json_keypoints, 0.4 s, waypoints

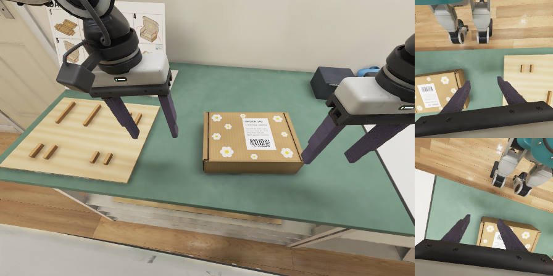R 368 -200 932, 0 0 -100, -19 98 0, 80. L 376 169 927, 2 -6 -100, -15 99 -6, 80. Base. Head 9 53. Camera 144 12 1234, 60 10 -79, 16 -99 0
{"right": {"points": [367.2, -200.6, 1051.5, 376.9, -249.2, 931.4, 358.1, -151.2, 931.6]}, "left": {"points": [373.6, 175.9, 1047.0, 368.2, 217.9, 924.2, 383.0, 119.7, 930.3]}, "base": [0.0, 0.0, 0.000], "head": [0.159, 0.917]}

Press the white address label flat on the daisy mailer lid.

{"right": {"points": [366.8, -200.0, 1051.1, 376.6, -249.0, 931.1, 357.9, -151.0, 931.0]}, "left": {"points": [368.4, 200.8, 1051.7, 360.6, 249.7, 931.6, 375.7, 151.3, 931.9]}}
